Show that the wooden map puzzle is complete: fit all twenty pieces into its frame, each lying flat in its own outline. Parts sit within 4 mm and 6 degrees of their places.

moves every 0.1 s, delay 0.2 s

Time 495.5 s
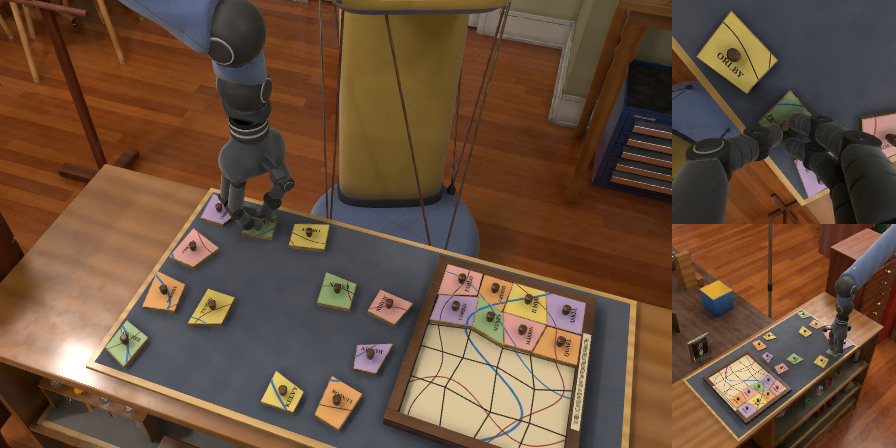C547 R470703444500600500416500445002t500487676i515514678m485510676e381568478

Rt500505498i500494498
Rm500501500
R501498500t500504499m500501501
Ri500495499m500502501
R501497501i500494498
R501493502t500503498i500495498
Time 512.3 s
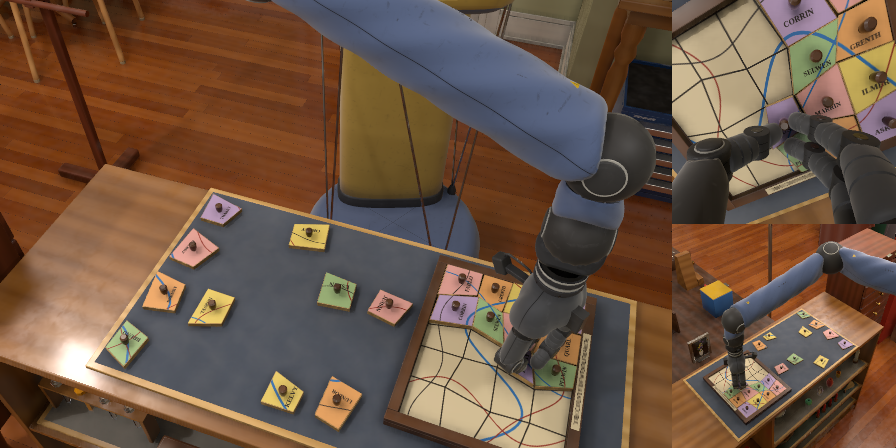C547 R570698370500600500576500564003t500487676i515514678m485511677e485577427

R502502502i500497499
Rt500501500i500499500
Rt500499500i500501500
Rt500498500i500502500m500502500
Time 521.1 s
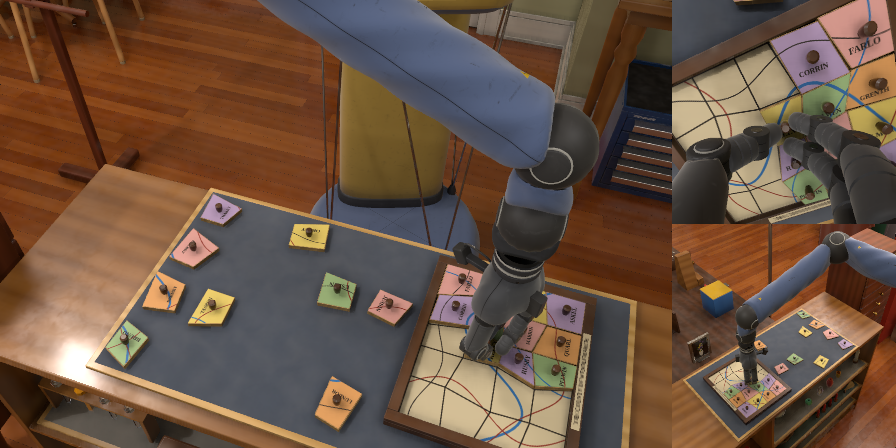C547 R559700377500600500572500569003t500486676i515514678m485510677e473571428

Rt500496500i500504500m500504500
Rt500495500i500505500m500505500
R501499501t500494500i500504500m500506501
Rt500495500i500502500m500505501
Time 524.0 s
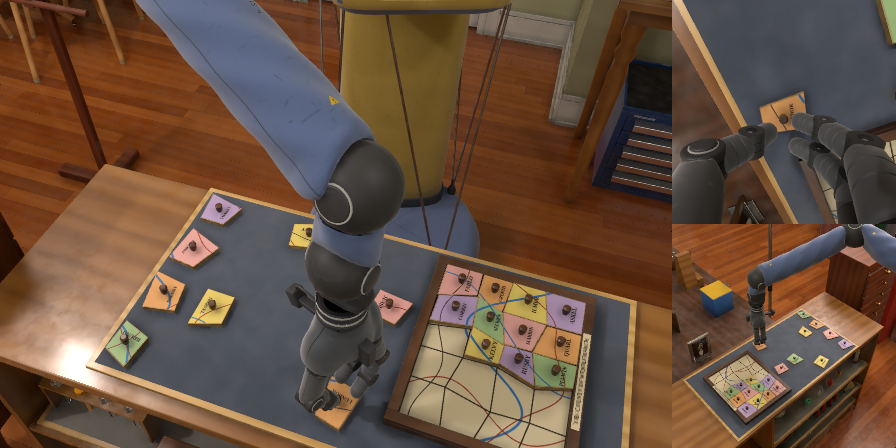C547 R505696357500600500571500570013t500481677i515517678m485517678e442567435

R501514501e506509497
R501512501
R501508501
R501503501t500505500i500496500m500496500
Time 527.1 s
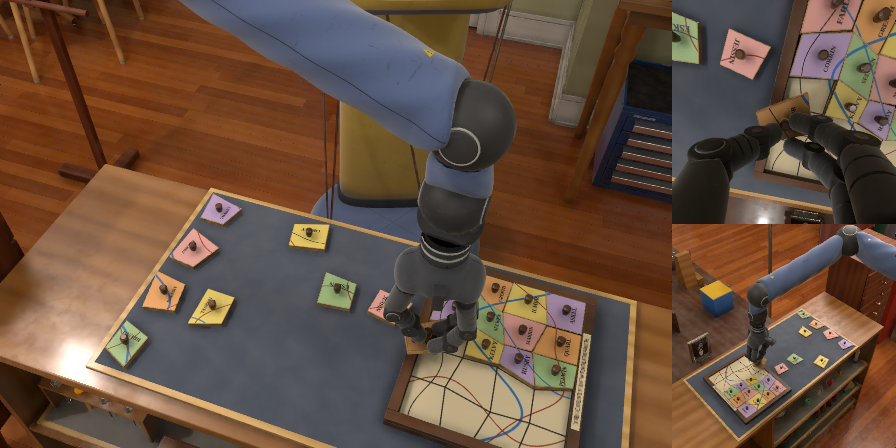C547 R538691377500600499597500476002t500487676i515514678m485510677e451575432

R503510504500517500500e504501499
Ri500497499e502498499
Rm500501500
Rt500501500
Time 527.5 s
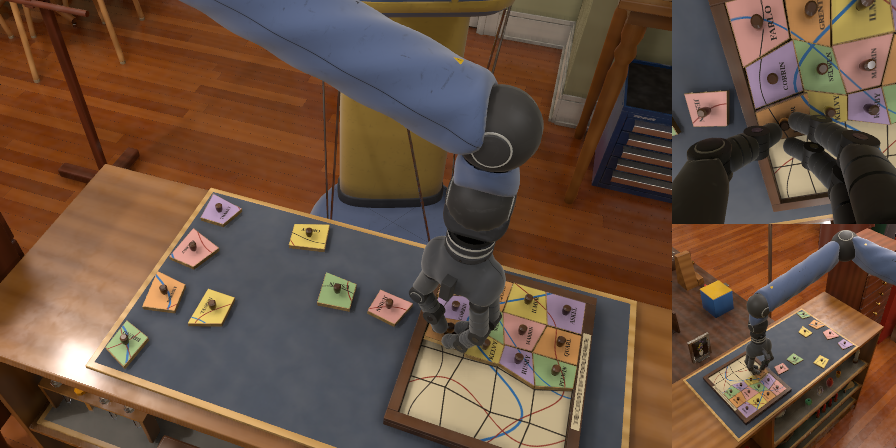C547 R544696381499600500580501440003t500486677i515514679m485511678e455577431

Ri500498499m500501500
hold
Rm500501500
R499498501500497500500e500498500
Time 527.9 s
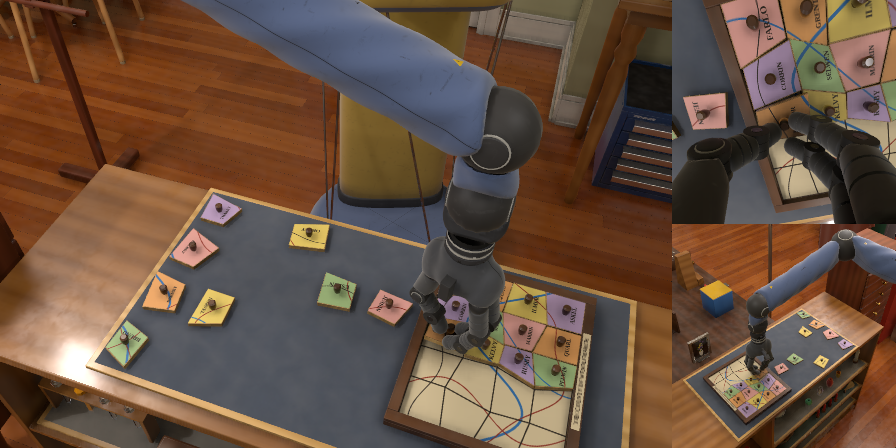C547 R544696381499600500579500439004t500486677i515514678m485511678e455576431

R498498501500493500500e502492500
R498498500e503489500
R500500501e503490500
R501503501
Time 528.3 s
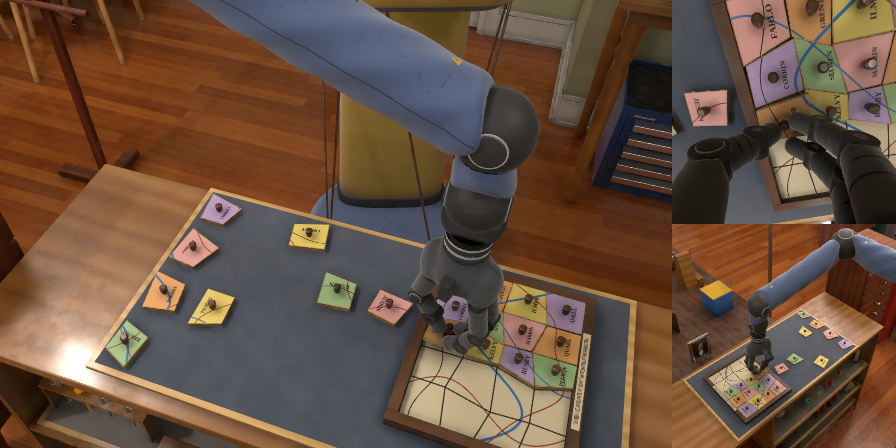C547 R543696381499600500582500443005t500486677i515514678m485512678e455574431

R501505501t500501499i500499499
R501504501500499500500
R501502502
R502501503t500502499i500497499
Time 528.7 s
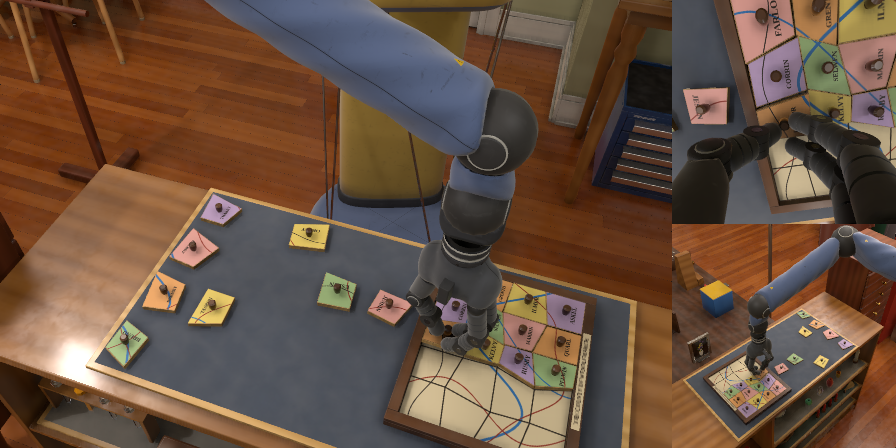C547 R543698381499600500583501444005t500486677i515514678m485512678e456572431

R501501502t500503499i500496499m500498500
R501501501
hold
hold
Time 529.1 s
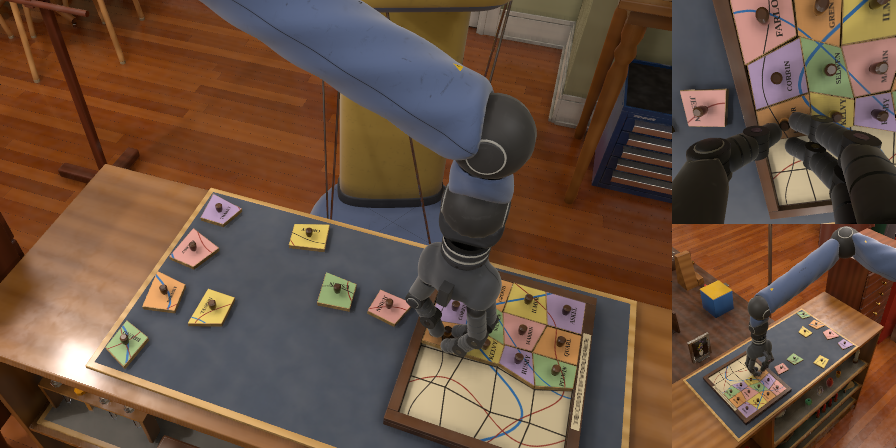C547 R543699381500600500584500445004t500486677i515514678m485512678e456573431

hold
Rt500501500i500498500
Rt500499500i500499500
Rt500498500i500502500m500502500
Rt500497500i500503500m500504500
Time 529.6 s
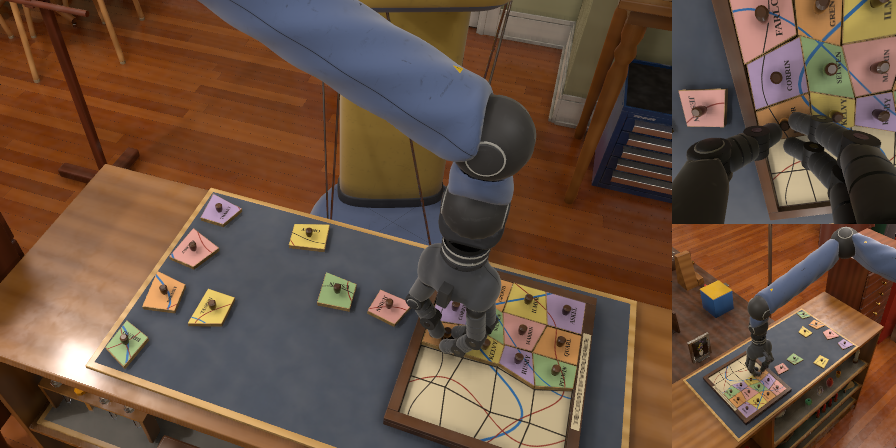C547 R543700381500600500584500445003t500486677i515514678m485510678e456573431

Rt500496500i500505500m500505500
Rt500495500i500505500m500507500
Ri500503500
hold
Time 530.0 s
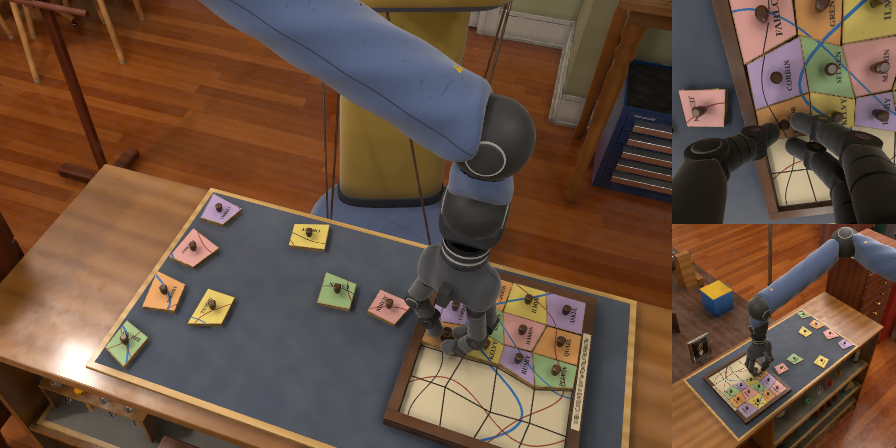C547 R543700381500600500584500445009t500483677i515517678m485513678e456573431

hold
hold
R501496501
R501491501
R496485502
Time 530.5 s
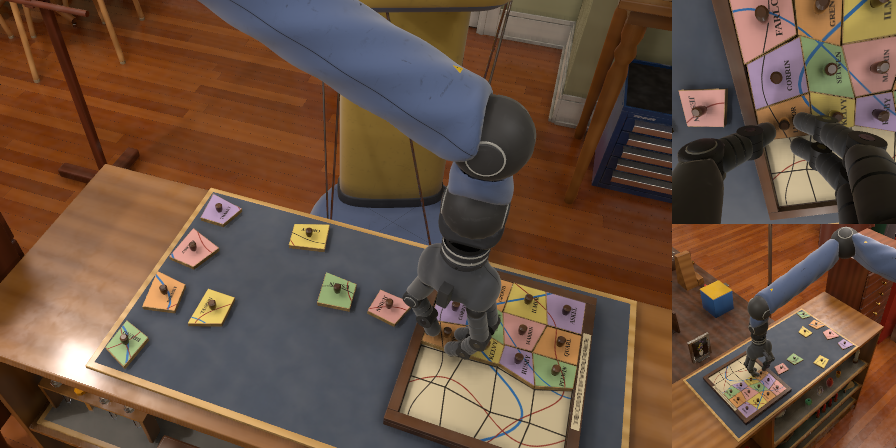C547 R543700381500600500584500445017t500480677i515520678m485519678e456573431

R487481503500499500500
R472483505t500502499i500498499m500499500
R455490508500499500500t500505498i500495498m500497499e459491513
R444496511500498500500t500502499i500498499m500499500e451493517
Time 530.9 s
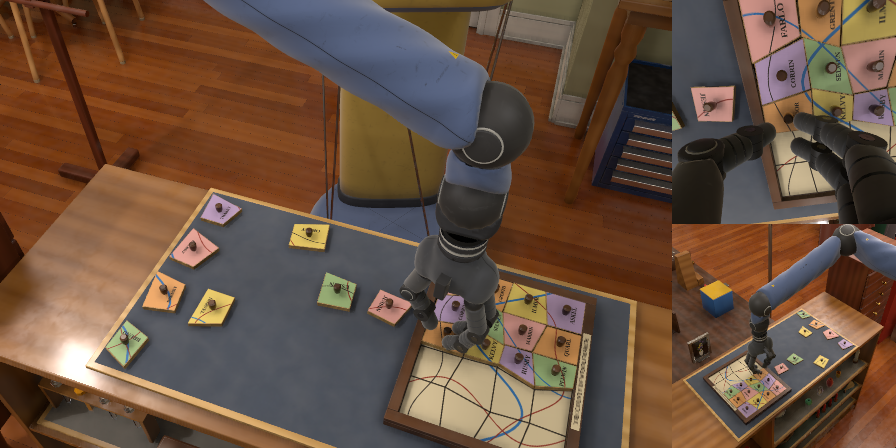C547 R541695382500600500584500445017t500480677i515520678m485519678e453570432

R440498510500498500500t500503499i500497499m500498499e451495519
R441498510501498500500t500505499i500496499m500496499
R441499510501498501500t500506498
R441498510
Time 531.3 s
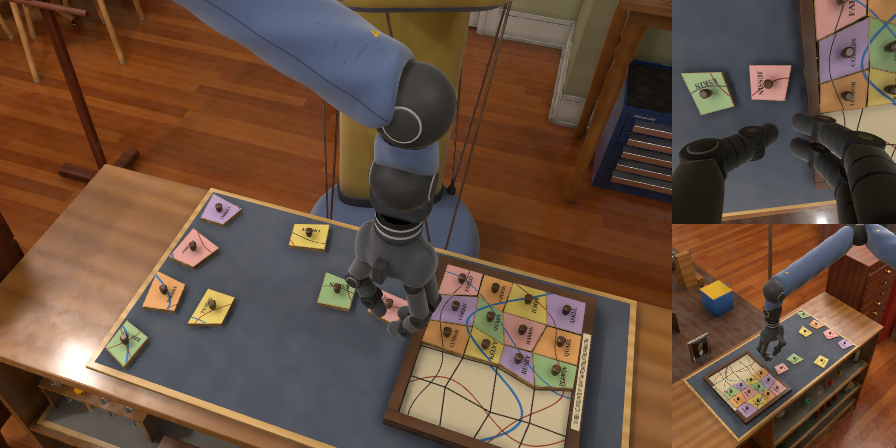C547 R519692385500600499585499447012t500483675i515517677m485517677e434566439

R441498511500498500500t500495502i500503501m500503501e455499526
R441498510500498500500i500504502e456497528
R441498510e460497528
R441499510500499501500
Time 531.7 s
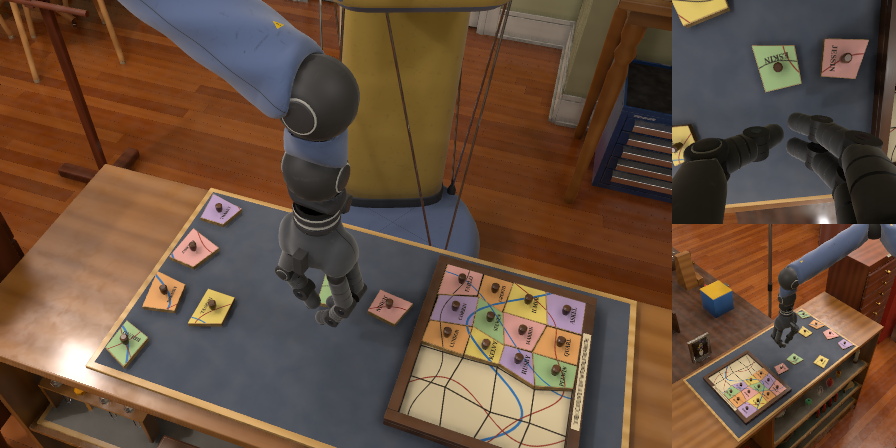C547 R494692389500600500586500450004t500487674i515513676m485514677e414566449

R441498510500498501500
R447500510500498500500
R456503508501498500500e474503523
R469506506501498501500e486502513
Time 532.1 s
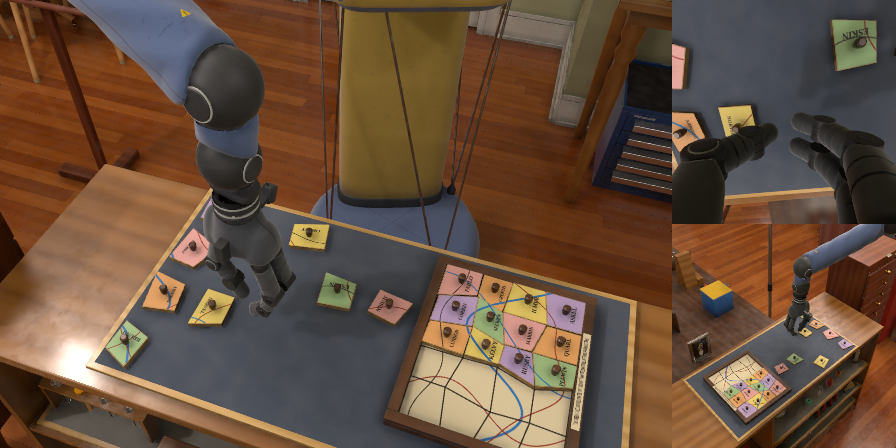C547 R469692394500600499588500452013t500482676i515517678m485517678e396565462

R483506503
R493505502
hold
hold
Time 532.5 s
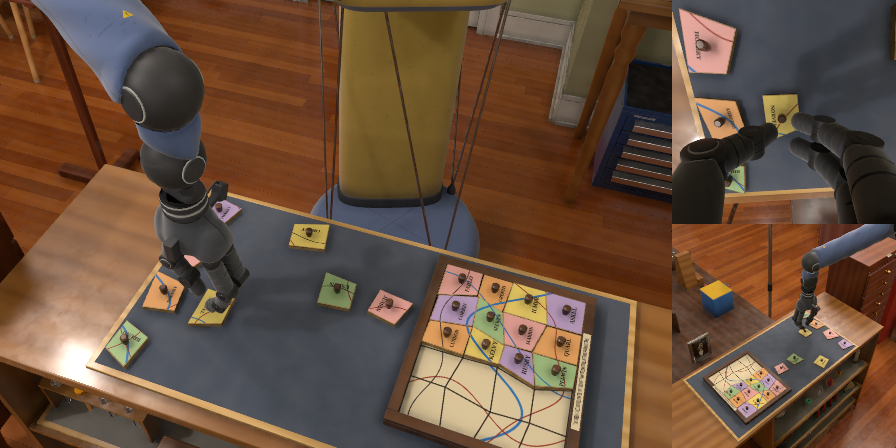C547 R455695396500600500589500454013t500482676i515517678m485517678e388566469

hold
R500504501499500500500
R500511500
R500515500
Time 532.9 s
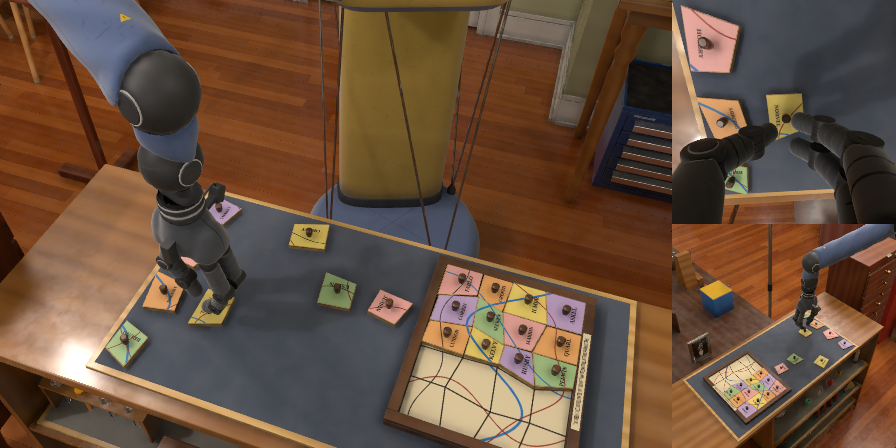C547 R454695396500600500589500454013t500482676i515517678m485517678e388566470

R501513500
R501509501
R501506501t500504500i500495500m500497501
Rt500505500m500496501
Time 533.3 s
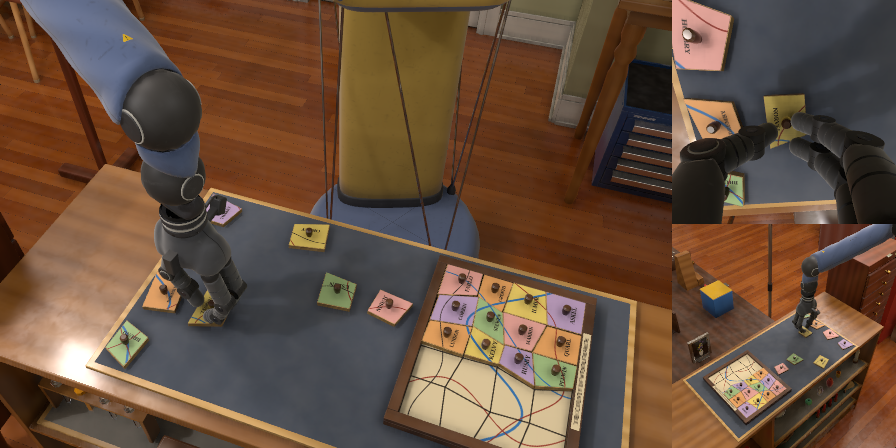C547 R454702396500600500589500454013t500482676i515517678m485517678e388570469

Ri500495500
R500500501t500505500i500500499m500494500
Rt500499500m500494500
Rt500499500m500494500
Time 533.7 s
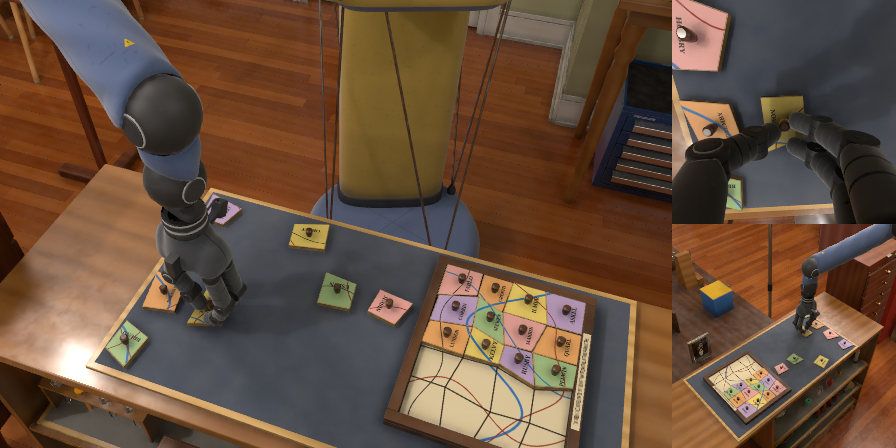C547 R454703396500600500589500454006t500485677i515514679m485514679e389571469

Rt500502499i500496499m500499499
Rt500507498i500494499m500497498
Rt500510496i500491498m500495497
Rt500510496i500491497
R501499501i500491497
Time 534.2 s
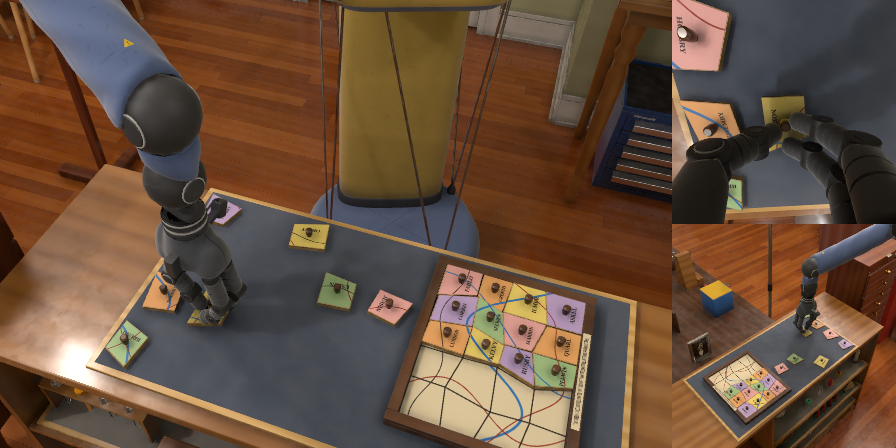C547 R454703396500600500589500454001t500487676i515515678m485508677e389571469

R501498501t500508497
R501497501
R501493501
R502486501500499500500
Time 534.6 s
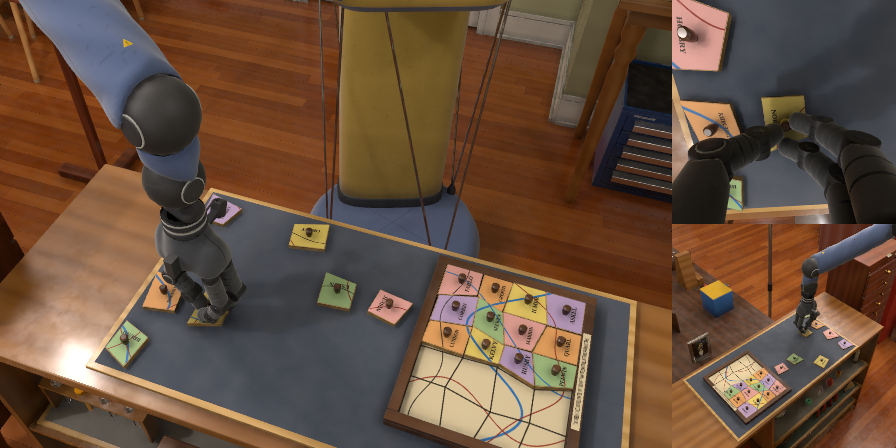C547 R454703396500600500589500454000t500488676i515514678m485504676e388571469

R505476500500493500500e502487500
R511471498500485500500i500490496
R530475492500475500500
R548485486500467501500e535488470
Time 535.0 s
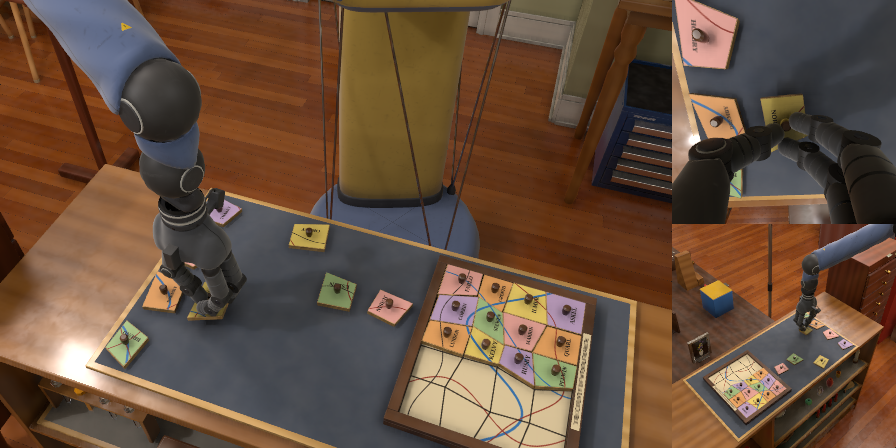C547 R455696395500600499592500460000t500489676i515515678m485504676e388568470

R560492481500463501500e545489463
R564496481500462500500e549491463
R563499482500462500500e550495465
R563499483500462500500e554495466
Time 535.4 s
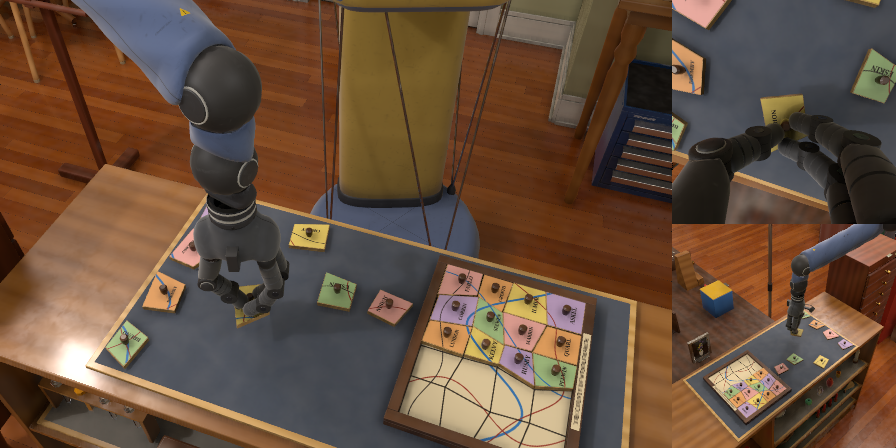C547 R475691389500600500600500507000t500489676i515515678m485504676e401561459

R563498482500462500500e555495469
R563498482500462500500e557494472
R563498481499462500500e560495474
R563498481499462500500e561496477
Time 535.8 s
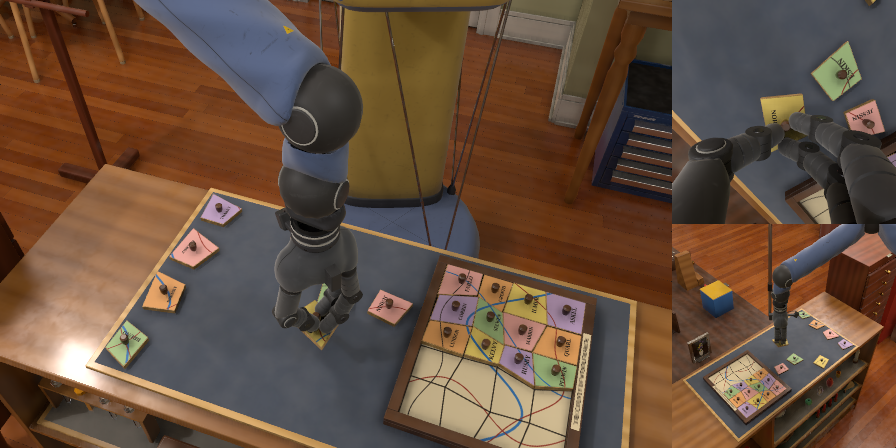C547 R500691381500600501581500558000t500489676i515515678m485504676e423558445

R563499482500462499500e562497480
R563499482500462499500e564497483
R563498482499462500500e565497486
R563498482499462500500e568499489
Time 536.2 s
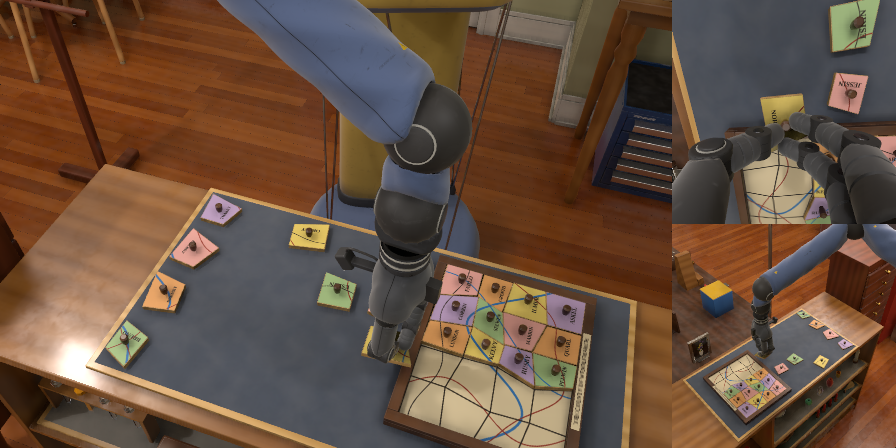C547 R527691372500600501538499593000t500489676i515515678m485504676e449555435

R563498481499462500500e565511490
R562499481499462499500e563514493
R561500482499462499500e564511497
R558500483499462500500e565517499
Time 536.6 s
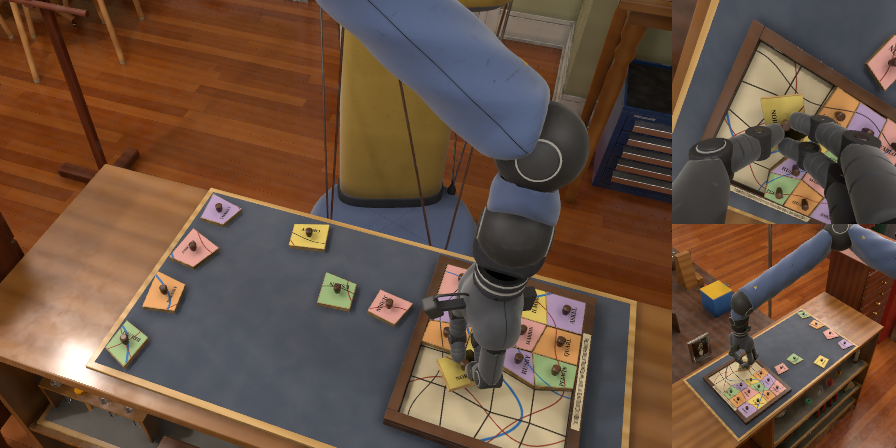C547 R553691364499600501483499599000t500489676i515515678m485504676e477554430

R550503486499462500500i500489496e555520501
R537509490499464499500e541522501
R520510495499471499500e523520500
R506510499499480500500e509517499
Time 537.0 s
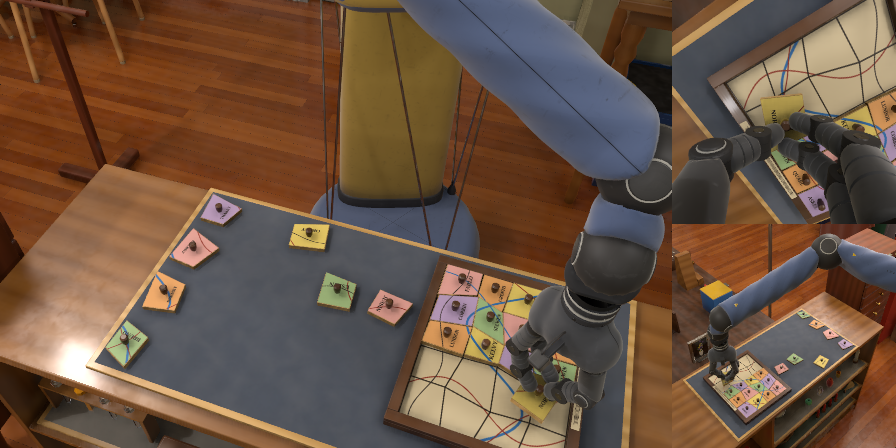C547 R575693356499600501434499575000t500489676i515514678m485504676e503560429

R500506501499489500500e502512499
R499501500e501506500
R500499501499500500500t500504499i500491497m500501501
Rt500501500i500493497m500503501
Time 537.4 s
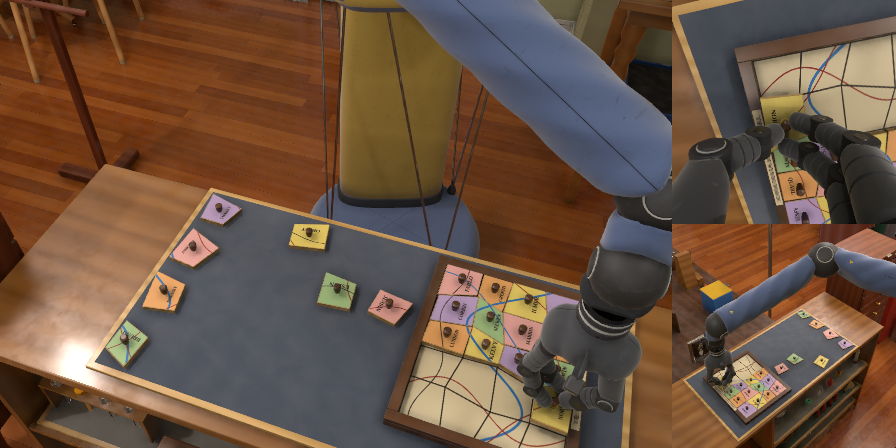C547 R578696355500600501417499556000t500489676i515514678m485504676e509565429

hold
hold
R501499502500498500500t500503499i500494498
R501499504500497500500
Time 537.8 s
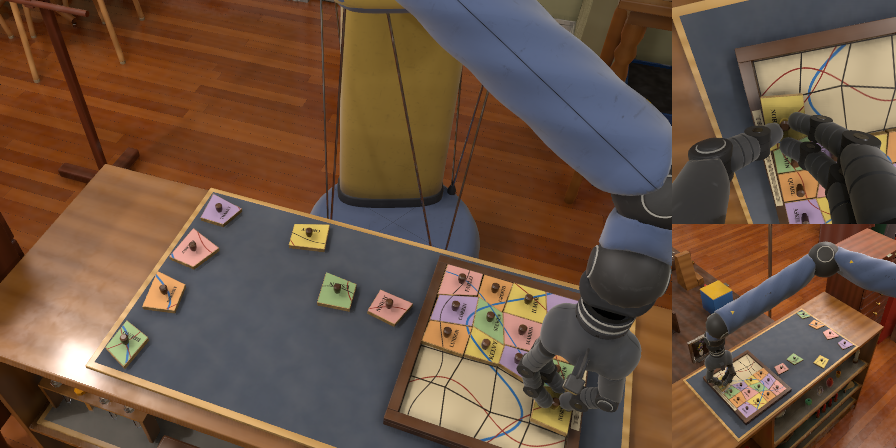C547 R578696355499600500417500556001t500487677i515514678m485507677e508565429

hold
R501500502
R501503501
R501506502
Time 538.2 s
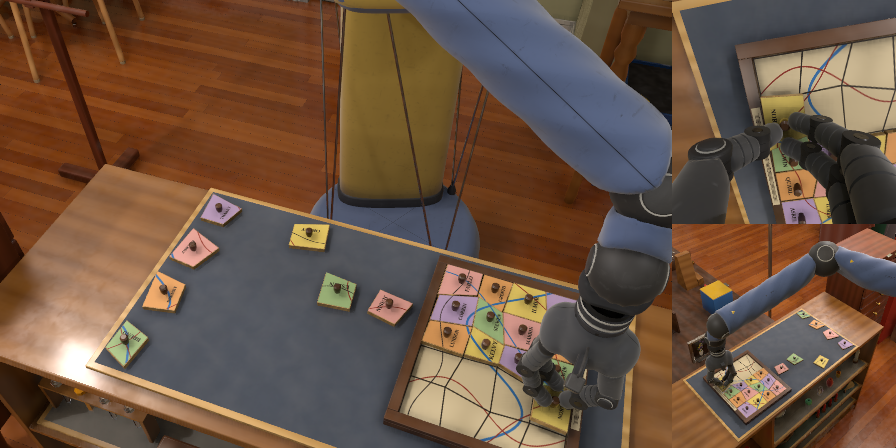C547 R578696356500600500416500554001t500487677i515514678m485507677e508564429

R503505503
R504502504500499500500
R503501503
R501501502t500503499i500496498
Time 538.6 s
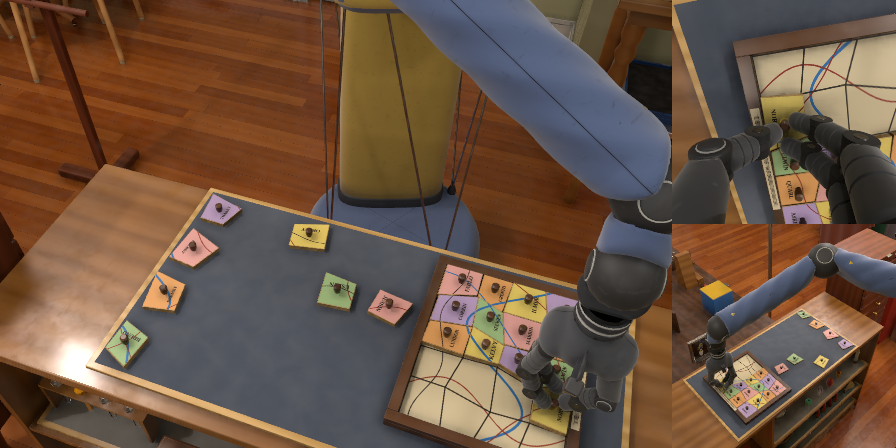C547 R579699356500600500416500554001t500487677i515514678m485507677e509566429

Rt500501500i500498500
R501500501t500499500i500501500m500501500
Rt500497500i500502500m500503500
Rt500496500i500503499m500504500
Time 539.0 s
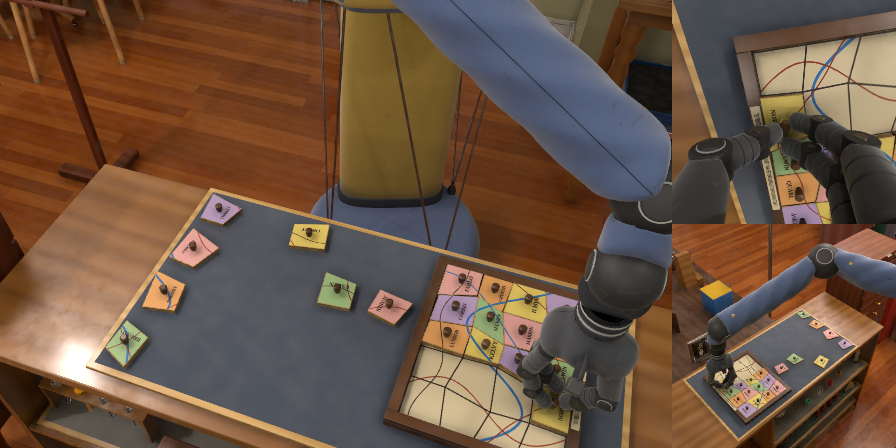C547 R579699357500600500415500553001t500487677i515515678m485507677e509566429

Rt500495500i500504499m500505500
Rt500492500i500506500m500508501
Rt500492500i500503500m500508501
Rt500493500i500500501
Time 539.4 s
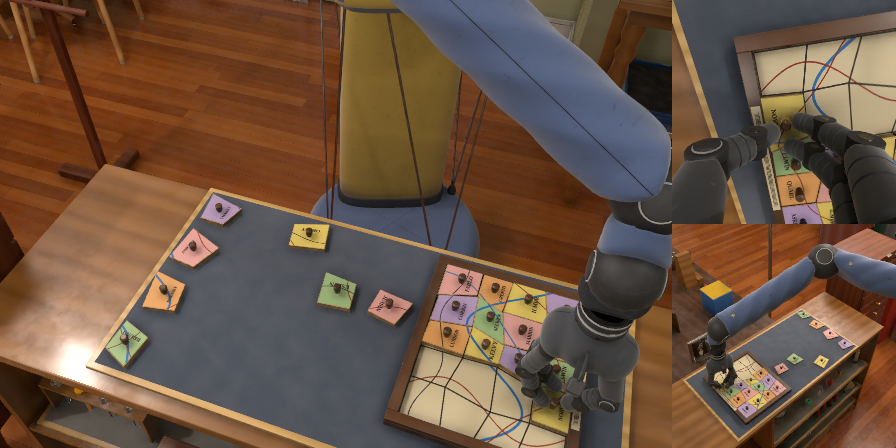C547 R579700357500600500415500553009t500484676i515518678m485511677e509566429

hold
R500498501i500499500
R500494501t500501500
R499489502t500503500m500501500
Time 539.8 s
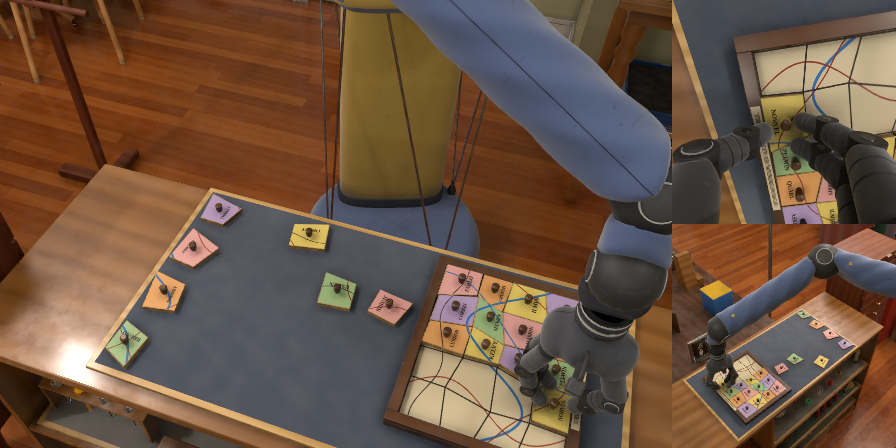C547 R579700357500600500415500553020t500476676i515520679m485518678e509566429

R492483504
R482480508t500503500i500498500m500498500
R465485513m500499500
R449493518500499500500t500504498i500496498m500496499
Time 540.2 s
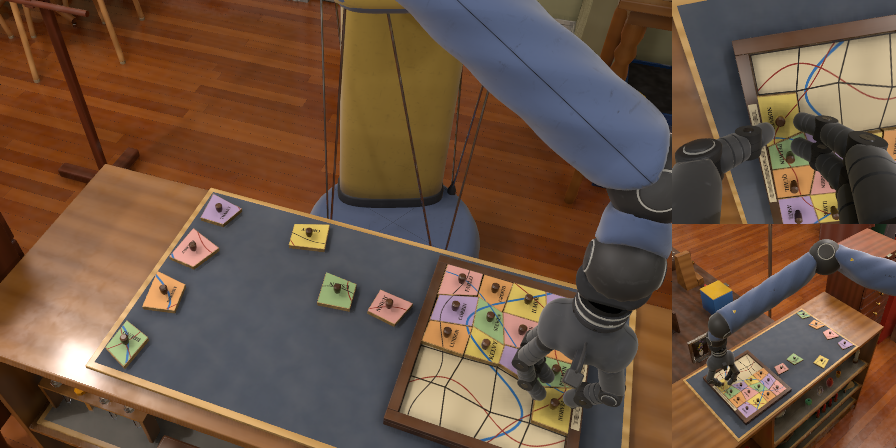C547 R577695358500600500415500553018t500478676i515519678m485519678e507563429

R440497521t500501500i500499500m500500501
R437498522501499500500t500504499i500497499m500497499
R437498522501499500500t500499501i500501501m500501501
R438499523t500503499i500497499m500497499e444489509
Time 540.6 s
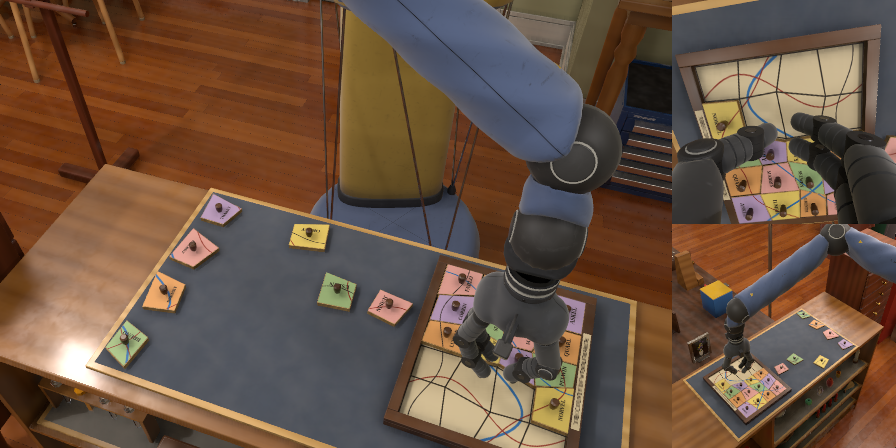C547 R556692365500600499415500552013t500481676i515517677m485517678e485556429

R438499523501499500500t500499500i500501500m500500501
R438498522t500500501i500501501m500501501
R437499522501499501500t500499501
R438498522m500501500
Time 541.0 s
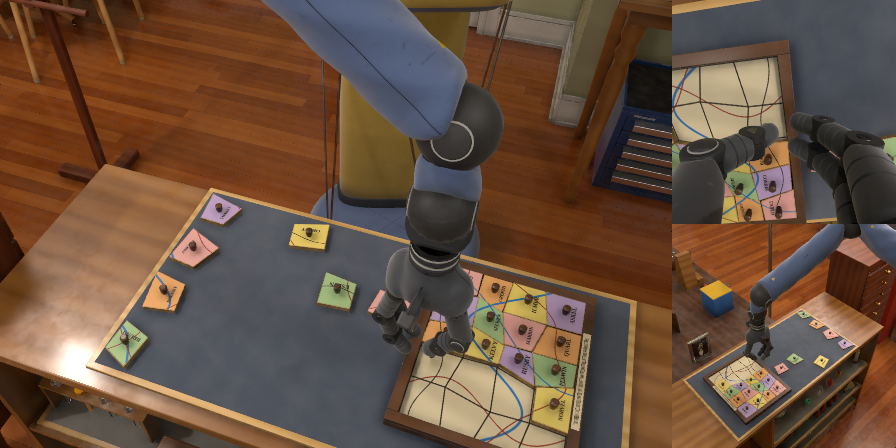C547 R529692374500600499414501551011t500482675i515516677m485516678e459550434

R438498522500499501500e450494520
R437499523501499500500e450494523
R438498522501498500500
R437498523
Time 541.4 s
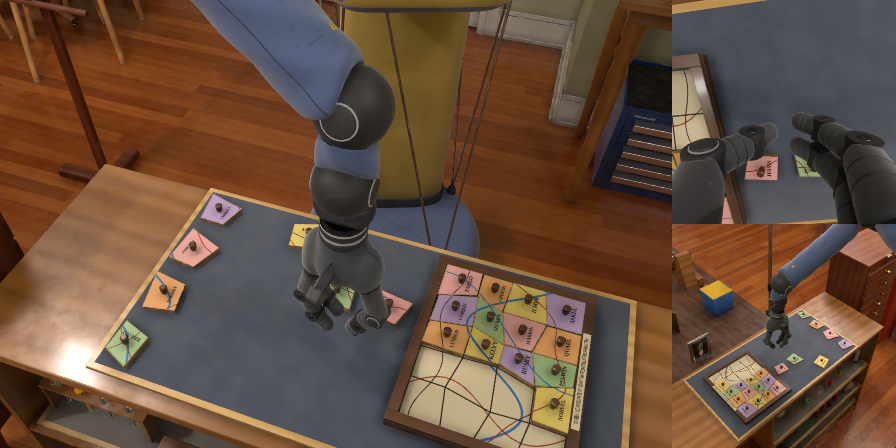C547 R503692384500600499413500550013t500482676i515517678m485517678e435547442

R438498522500499501500
R438498522e455499530
R438499522e456499532
R438498522501499501500e457500534
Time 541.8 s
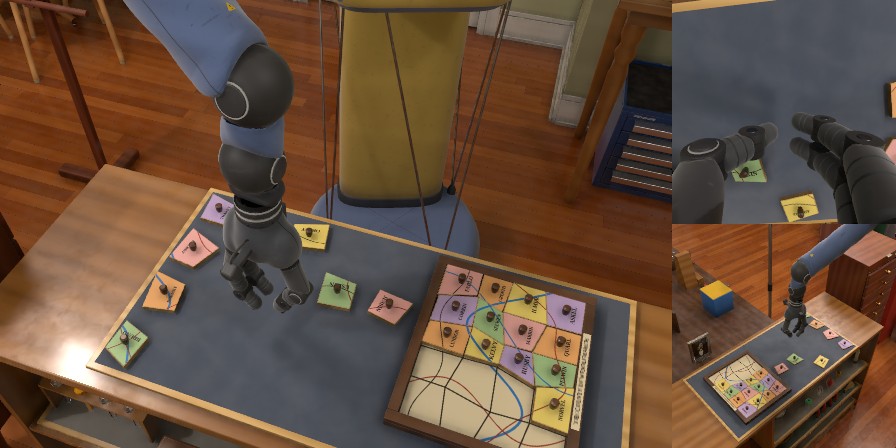C547 R476692393500600499412500548013t500482676i515517678m485517678e413545455

R440498522e460502534
R443499521500499501500
R452501517500499500500e464516531
R464505514e467528526
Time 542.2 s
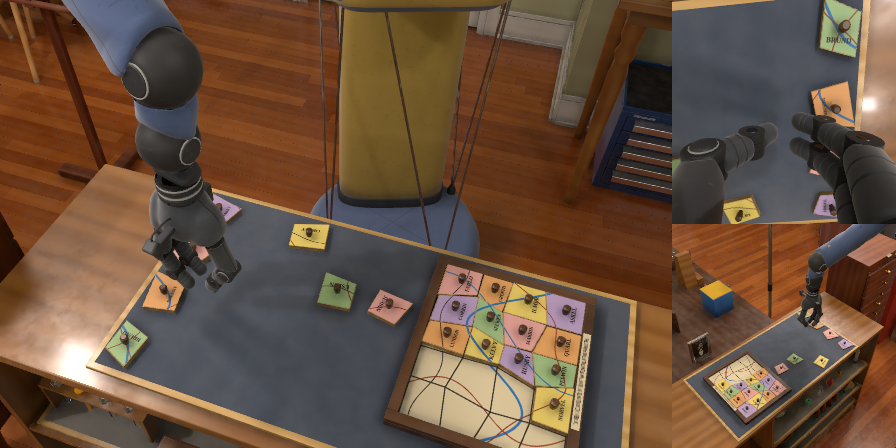C547 R450692402500600500412500547013t500482676i515517678m485517678e395544470

R477507509500499501500e477529516
R488507505500499501500e488521507
R497503502e496512501
Re500505499
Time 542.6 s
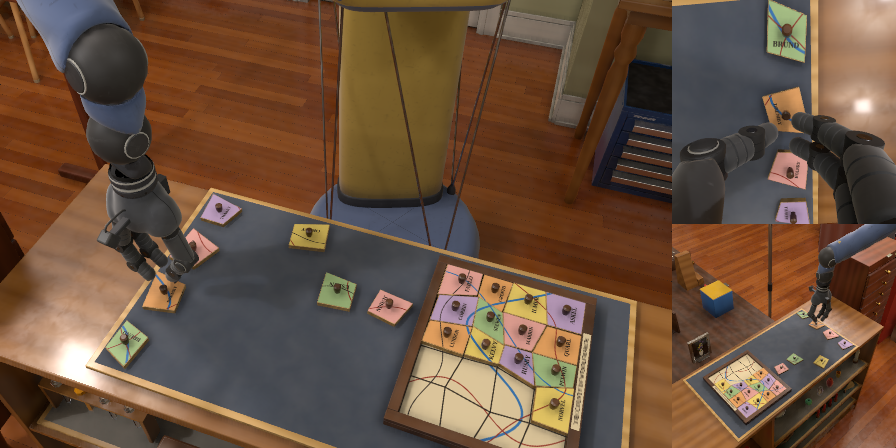C547 R436695407500600500411500546013t500482676i515517678m485517678e381552482

hold
hold
R501504500e501509496
R502510500e500516495
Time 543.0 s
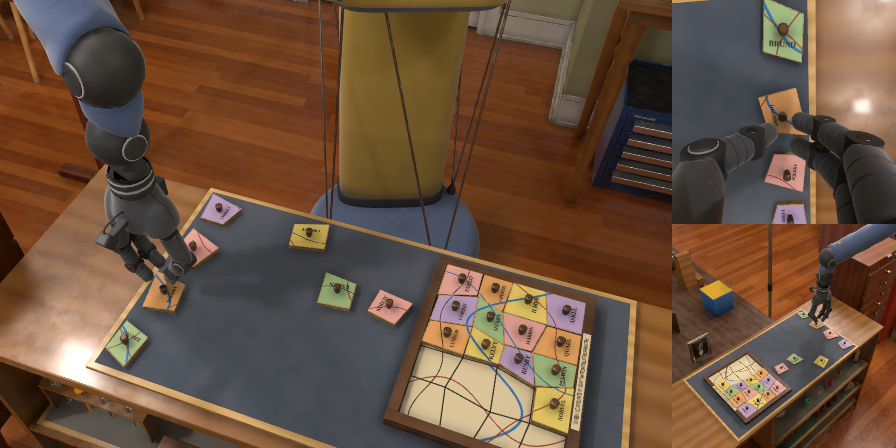C547 R436695407500600500411500546013t500482676i515517678m485517678e380554483

R502514500e498522496
R501513500500500500500e496524499
R501510501e495521501
R501506502t500504500i500495500m500496500e496517501
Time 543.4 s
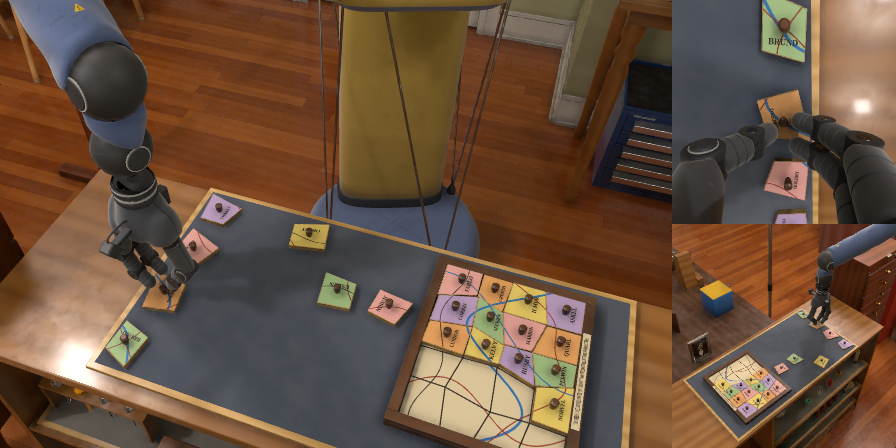C547 R436700407500600500411500546013t500482676i515517678m485517678e379559481

Ri500494500m500495500e498510500
Rt500505500i500494500m500495500
Rt500499500i500494500m500495500
Ri500499499m500495500
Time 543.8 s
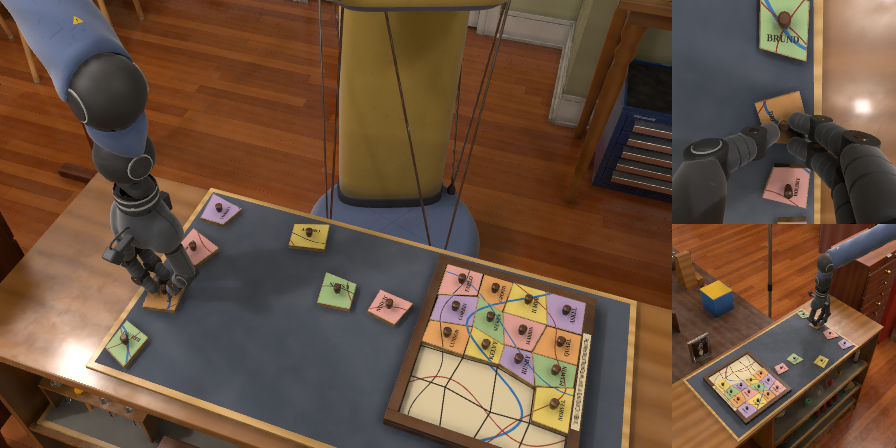C547 R436703407500600500411500546007t500484677i515514679m485514678e378565482

Rm500495500
Rt500506498i500497498m500498498
Rt500510497i500494498m500497498
Rt500512496i500491497m500496497
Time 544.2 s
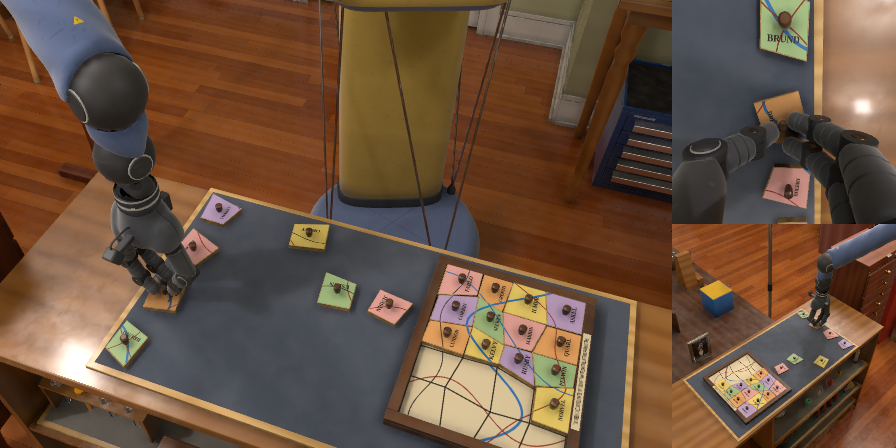C547 R436703407500600500411500546005t500483676i515513678m485508678e378565482

Re499507500
Rt500508497i500490497
R500498501e497511502
R501497501e496512503
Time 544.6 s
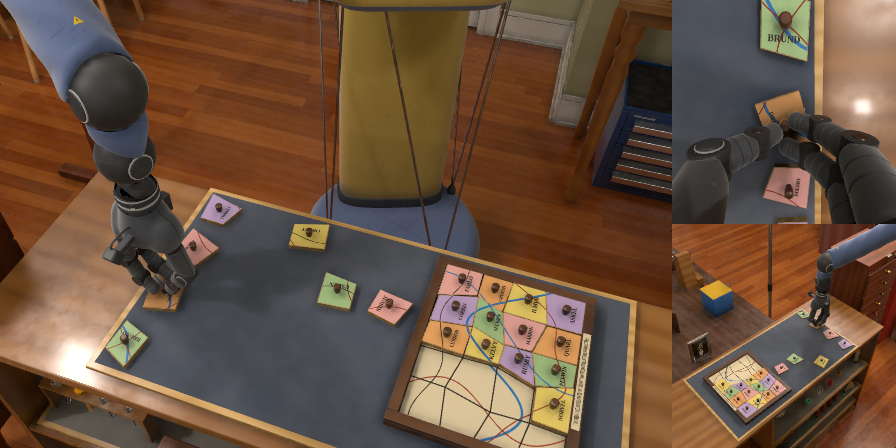C547 R436703407500600500411500546000t500487676i515513678m485505675e378566482

R501493501
R502486501
R505477499500501500500
R511471497
